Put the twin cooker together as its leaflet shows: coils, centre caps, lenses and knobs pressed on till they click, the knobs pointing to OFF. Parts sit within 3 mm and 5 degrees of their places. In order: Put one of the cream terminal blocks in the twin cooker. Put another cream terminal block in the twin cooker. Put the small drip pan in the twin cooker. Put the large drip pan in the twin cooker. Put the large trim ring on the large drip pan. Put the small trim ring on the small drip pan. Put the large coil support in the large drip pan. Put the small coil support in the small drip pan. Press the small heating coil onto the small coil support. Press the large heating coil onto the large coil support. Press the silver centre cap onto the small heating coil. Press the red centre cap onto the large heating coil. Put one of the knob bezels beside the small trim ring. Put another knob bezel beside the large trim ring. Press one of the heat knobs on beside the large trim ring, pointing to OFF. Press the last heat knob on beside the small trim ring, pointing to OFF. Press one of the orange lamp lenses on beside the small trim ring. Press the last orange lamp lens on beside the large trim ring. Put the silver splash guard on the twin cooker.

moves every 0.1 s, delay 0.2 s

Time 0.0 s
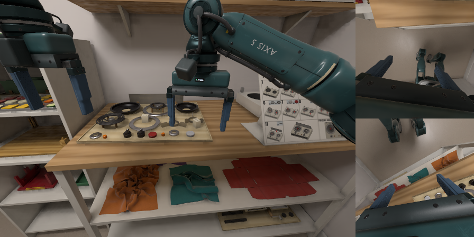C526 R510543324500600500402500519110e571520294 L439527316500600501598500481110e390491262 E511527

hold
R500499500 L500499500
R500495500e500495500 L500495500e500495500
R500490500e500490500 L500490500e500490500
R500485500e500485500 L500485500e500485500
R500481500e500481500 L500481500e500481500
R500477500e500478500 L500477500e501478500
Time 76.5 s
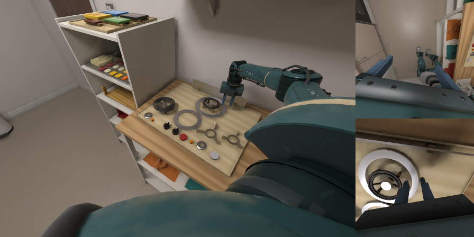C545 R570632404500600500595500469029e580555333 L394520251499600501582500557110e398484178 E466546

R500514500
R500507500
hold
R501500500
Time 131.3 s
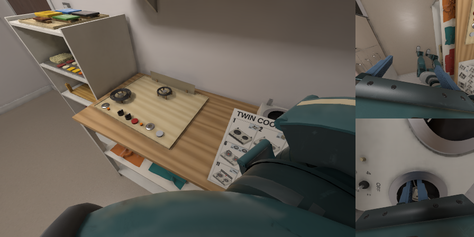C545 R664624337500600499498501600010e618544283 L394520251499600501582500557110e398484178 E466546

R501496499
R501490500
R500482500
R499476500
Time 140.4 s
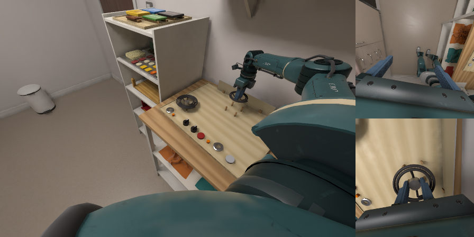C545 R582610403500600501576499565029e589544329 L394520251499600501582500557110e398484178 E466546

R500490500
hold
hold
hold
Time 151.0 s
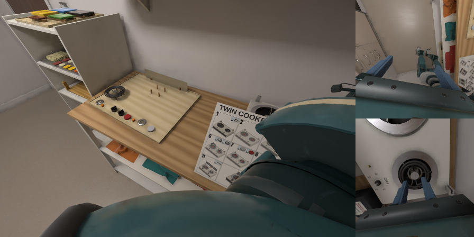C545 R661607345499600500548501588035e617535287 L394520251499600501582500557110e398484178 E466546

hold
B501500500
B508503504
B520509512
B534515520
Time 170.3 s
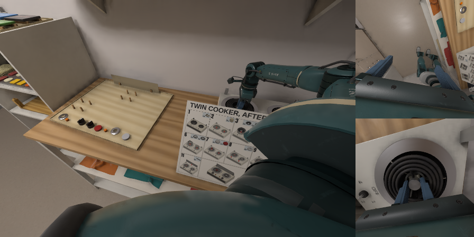C545 R581624390500600500529500596029e598545321 L394520251499600501582500557110e398484178 E466546

hold
R499499501500500500514
R499499501500500500506
hold
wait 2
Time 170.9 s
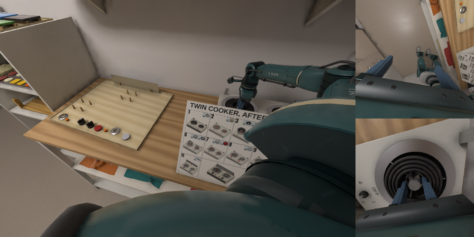C545 R581623391500600500529500596035e598545321 L394520251499600501582500557110e398484178 E466546

hold
R500496500
R500488500
R498477500
R493466499
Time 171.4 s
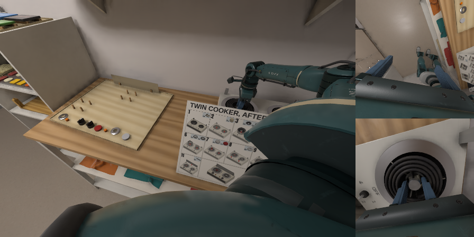C545 R581621391500600500529500596035e598544321 L394520251499600501582500557110e398484178 E466546

R481468498
R463479497500499500500
R450491496
R446497496
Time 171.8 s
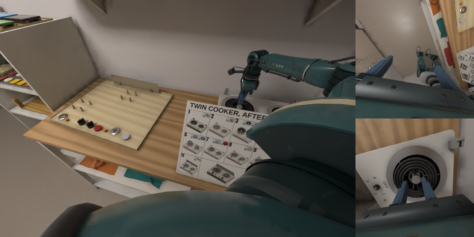C545 R575610390500600500529500596035e599542321 L394520251499600501582500557110e398484178 E466546

R447500496500499500513
R446500496
R446500496499499501500
R446500496499499501500
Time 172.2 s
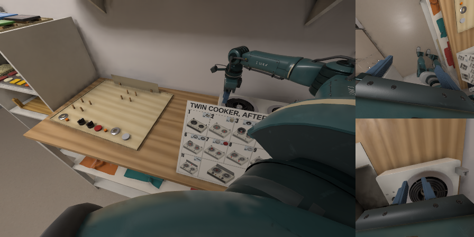C545 R550608388500600500527500596047e592545327 L394520251499600501582500557110e398484178 E466546

R447500495500499500500e473503518
R447500494500498500500
R446500493
R447500492500499500500
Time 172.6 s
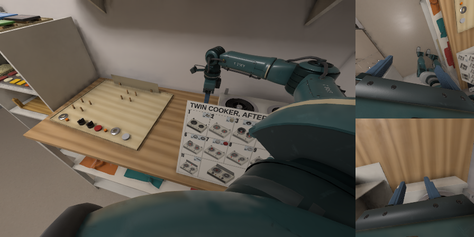C545 R526608386500600500525500597048e580547335 L394520251499600501582500557110e398484178 E466546

R447500491
R448500489501499500500
R448500487500498500500
R448500486
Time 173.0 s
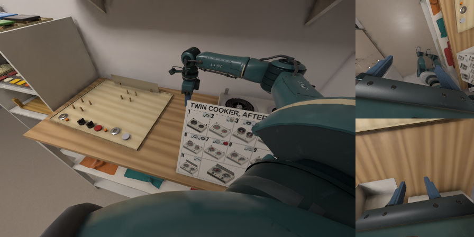C545 R503608382500600500524500597048e565550340 L394520251499600501582500557110e398484178 E466546

R449500484500499500500
R449500482
R450500481500499501500
R450500479500498501500
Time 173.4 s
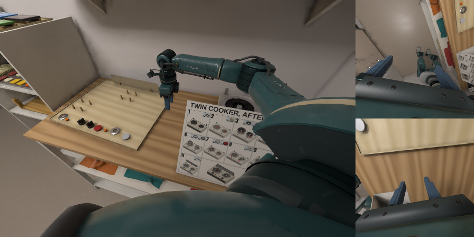C545 R481609376500600500522500598048e548551343 L394520251499600501582500557110e398484178 E466546

R452500478
R451499477501499500500
R451501476501499500500
R453505477500499500500
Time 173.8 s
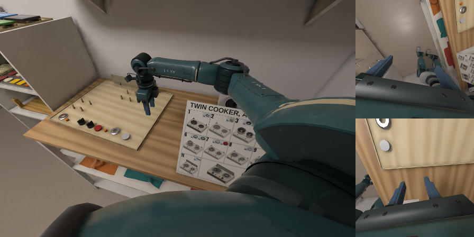C545 R459608366500600500520500598048e530552342 L394520251499600501582500557110e398484178 E466546

R456513478
R460525481500499501500
R470535486
R482539491500499500500
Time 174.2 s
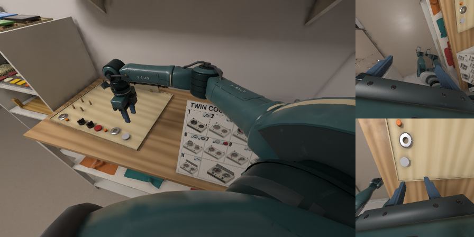C545 R442612358500600500519500598048e512554337 L394520251499600501582500557110e398484178 E466546

R492534497
R498525499
R500514500
R499505500
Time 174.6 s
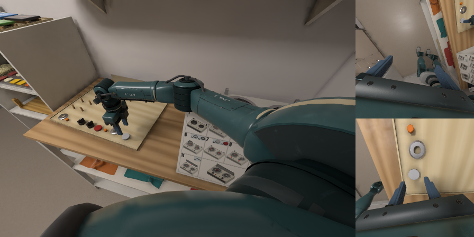C545 R435629355500600499518500598048e505561331 L394520251499600501582500557110e398484178 E466546

hold
hold
hold
hold
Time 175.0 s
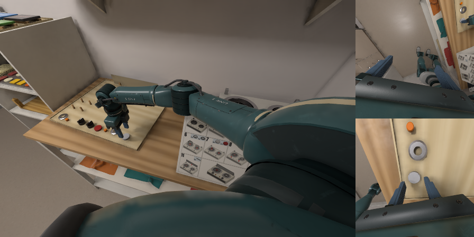C545 R435630355500600500518500598048e505561331 L394520251499600501582500557110e398484178 E466546

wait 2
R500505500
R500511500
R500516499
R500517499501500500500
R500514500
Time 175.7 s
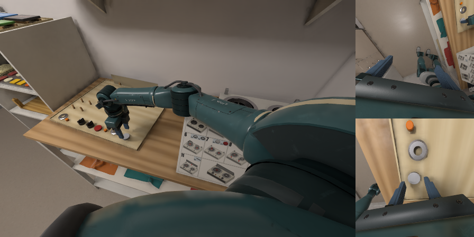C545 R435633354500600500518500598048e504563330 L394520251499600501582500557110e398484178 E466546

R499510500
hold
hold
hold
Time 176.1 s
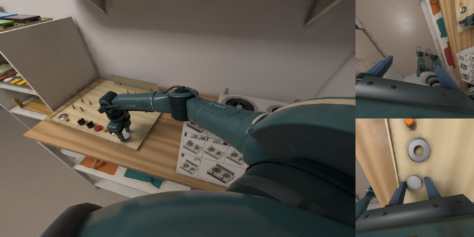C545 R435638354500600500518500598048e503565328 L394520251499600501582500557110e398484178 E466546

R501500501500500500480
hold
R500500500
hold
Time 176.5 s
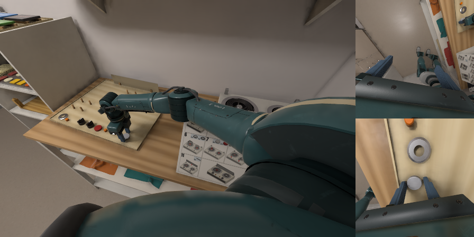C545 R435638354500600500518500598038e503565328 L394520251499600501582500557110e398484178 E466546

hold
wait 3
R500492500
R500482500
R501469500
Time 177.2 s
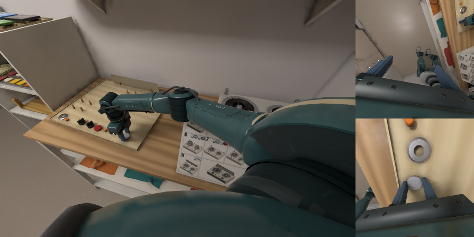C545 R435637354500600500518500598037e503564329 L394520251499600501582500557110e398484178 E466546

R504460501
R511454506
R521456510499499500500
R532465516
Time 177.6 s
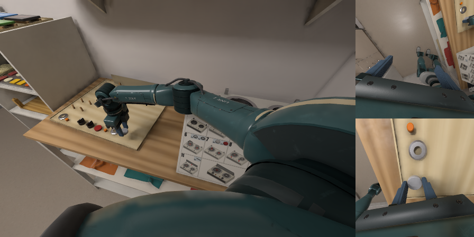C545 R436624355500600501518499598037e509557334 L394520251499600501582500557110e398484178 E466546

R541476520
R546488522
R549495524
R549500523
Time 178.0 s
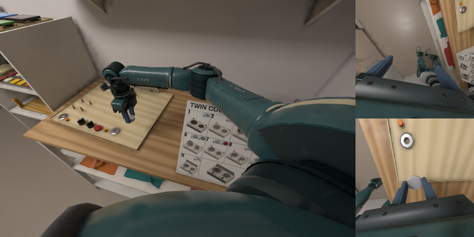C545 R453610363499600500517500599037e525552341 L394520251499600501582500557110e398484178 E466546

R550501523
R550501521500499500500
R551500520
R552500518
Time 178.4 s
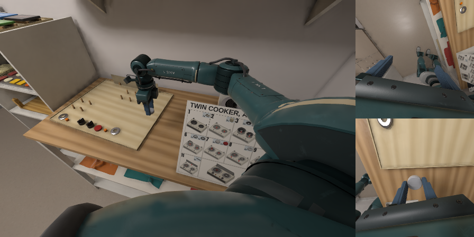C545 R472610372499600500517500599037e544552343 L394520251499600501582500557110e398484178 E466546

R553500516
R553500513500499499500
R553500510
R554500507
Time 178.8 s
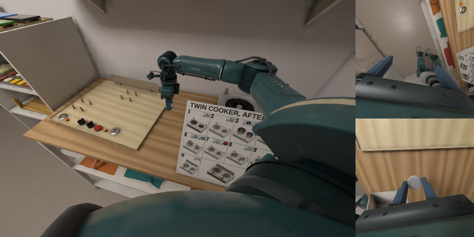C545 R498610380499600500516500599037e562550341 L394520251499600501582500557110e398484178 E466546

R555500505
R554500503
R554500501
R554500499500499500500
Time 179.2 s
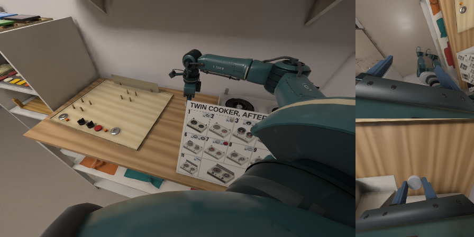C545 R521610382500600500515500599037e579548335 L394520251499600501582500557110e398484178 E466546

R555501498
R554501497
R554500496
R555500496
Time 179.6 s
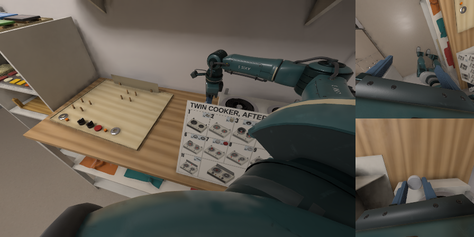C545 R545610381500600500514500599037e594544325 L394520251499600501582500557110e398484178 E466546

R554500497
R554500497499499500500
R554500496
R555500496
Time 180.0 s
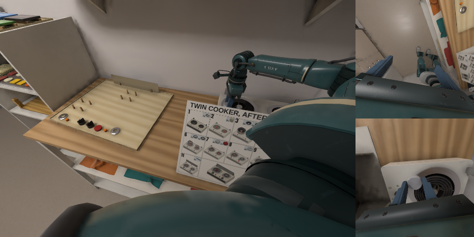C545 R569610379500600500514500599037e604540315 L394520251499600501582500557110e398484178 E466546

R555500496
R555500497
R554500497501499499500
R554501496
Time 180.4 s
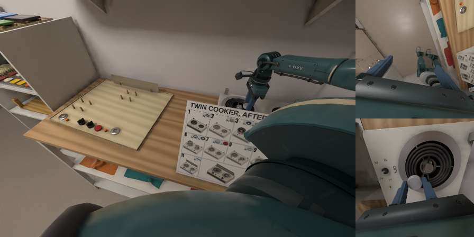C545 R592610378499600499513501599037e609535307 L394520251499600501582500557110e398484178 E466546

R556500496e505499493
R555500497500500500500e503504496
R554500497e500503500
R547504497
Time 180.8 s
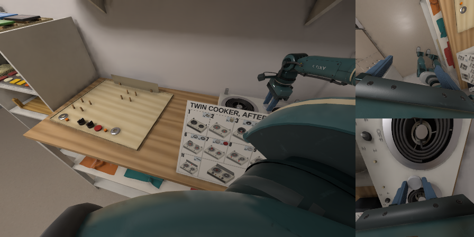C545 R616610376500600500512500599037e611535304 L394520251499600501582500557110e398484178 E466546

R539507497
R523511499
R508513500
R501509500
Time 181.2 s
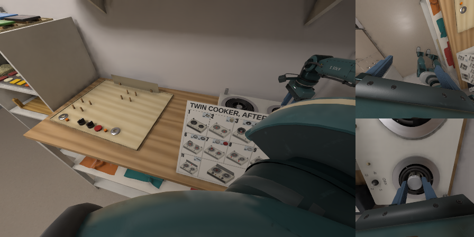C545 R632613375500600500512500599037e609536307 L394520251499600501582500557110e398484178 E466546

R500503500
hold
hold
hold
hold
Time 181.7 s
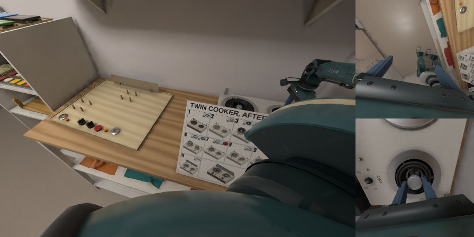C545 R633615375500600500512500599037e609537308 L394520251499600501582500557110e398484178 E466546

hold
R500504499
R500507499
R500508499
R500506500
R500504500
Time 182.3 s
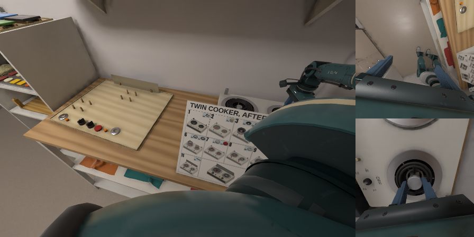C545 R633618374500600500512500599037e608537308 L394520251499600501582500557110e398484178 E466546

hold
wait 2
R500501500
R500503500
R500505500
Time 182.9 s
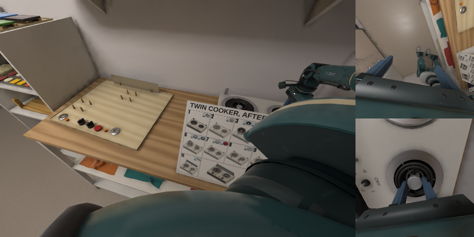C545 R633618375500600500512500599037e608538309 L394520251499600501582500557110e398484178 E466546

R500505500
R500505500
R500505500
R500505500
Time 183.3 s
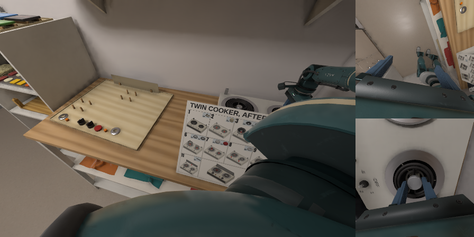C545 R633620374500600500512500599037e608538309 L394520251499600501582500557110e398484178 E466546

R500506500
R500508500
R501501501
R500500500
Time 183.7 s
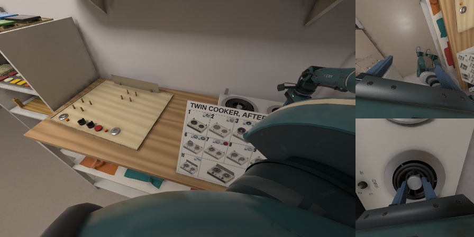C545 R633621375500600500513499599037e608539310 L394520251499600501582500557110e398484178 E466546

hold
hold
hold
hold
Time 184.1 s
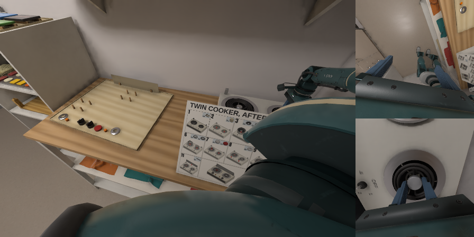C545 R633621374500600500512500599037e607538310 L394520251499600501582500557110e398484178 E466546

R500499500
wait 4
R500498500500500500515
R500498500500500500504
hold
hold
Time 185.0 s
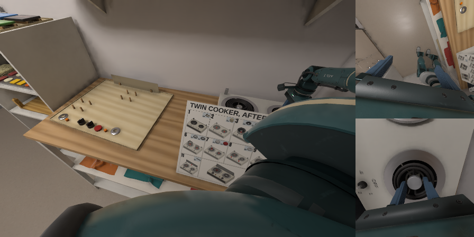C545 R633621375500600500512500599041e608538309 L394520251499600501582500557110e398484178 E466546

R500496499
R500489500
R500480500
R500471500
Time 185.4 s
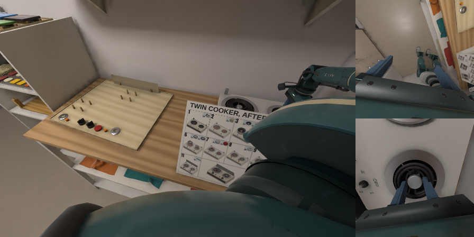C545 R633617375500600500512500599041e608537308 L394520251499600501582500557110e398484178 E466546

R500471499
R500478500
R500487500
hold
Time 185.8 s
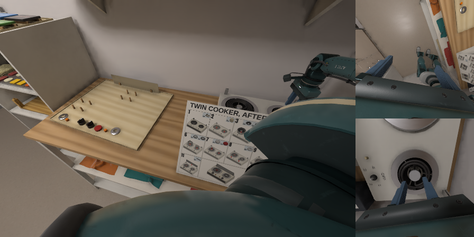C545 R633607374500600500512500599041e610535305 L394520251499600501582500557110e398484178 E466546

hold
hold
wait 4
B503502501
B510508505
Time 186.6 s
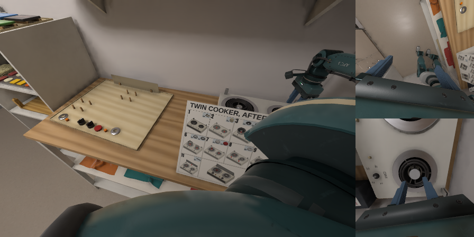C545 R633606374500600500512500599041e610535305 L394520251499600501582500557110e398484178 E466546

R499500501 B520516510
B530524515
B536529518
B539531520
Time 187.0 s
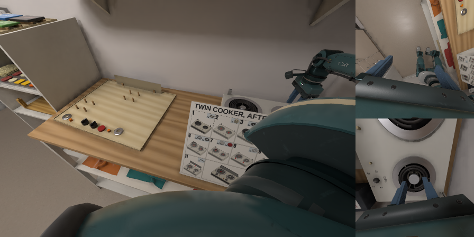C545 R633606375500600500512500599041e610535305 L394520251499600501582501557110e397484178 E466546

B538531520
B535528518
B528522514
B519514510
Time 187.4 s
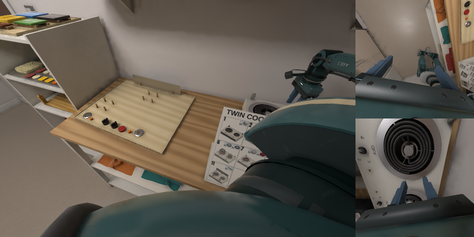C545 R633606374500600500512500599041e611535305 L394520251499600501582500557110e398484178 E466546

B508506505
hold
hold
hold
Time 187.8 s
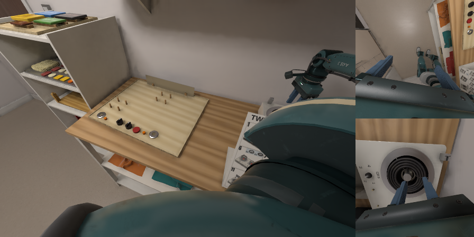C545 R633606374500600500512500599041e610535305 L394520251499600501582500557110e398484178 E466546

hold
hold
hold
hold
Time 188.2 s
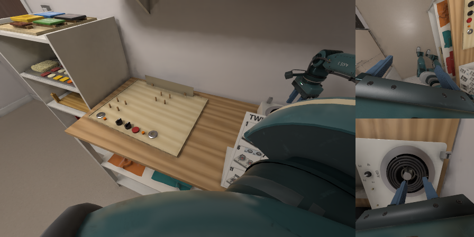C545 R633606374500600500512500599041e610535305 L394520251499600501582500557110e398484178 E466546

R492500500
R482500499500500500505
R471500498
R461500497500499500500
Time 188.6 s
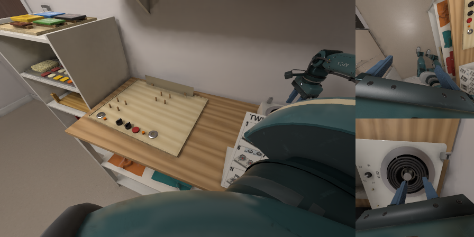C545 R630606374500600500512500599041e611534304 L394520251499600501582500557110e398484178 E466546

R452501497
R448501497500499500500
R446501498
R445501497499498501500
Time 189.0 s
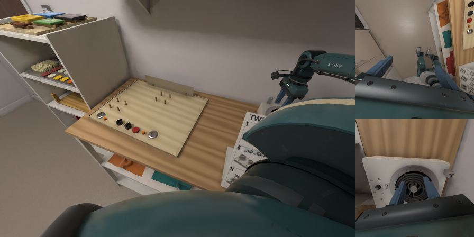C545 R613606373500600500511499599046e612532301 L394520251499600501582500557110e398484178 E466546

R447500497
R447501497500498500500
R446501497
R446501497500499500500
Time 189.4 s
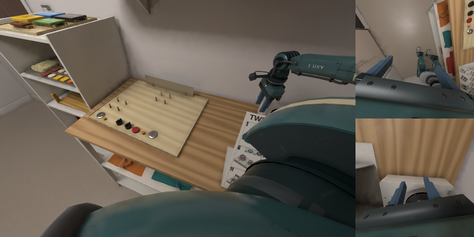C545 R586607372501600500509500600046e611533304 L394520251499600501582500557110e398484178 E466546

R447500497499498501500
R446501497
R446501498500498500500
R447501498
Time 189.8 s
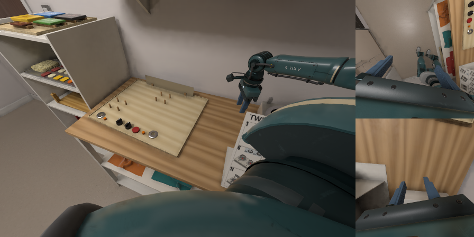C545 R563607371500600500507500600046e606537312 L394520251499600501582500557110e398484178 E466546

R447500497500498500500
R446500497e475514526
R446501497500498501500e472510526
R445501497500498501500e469513525
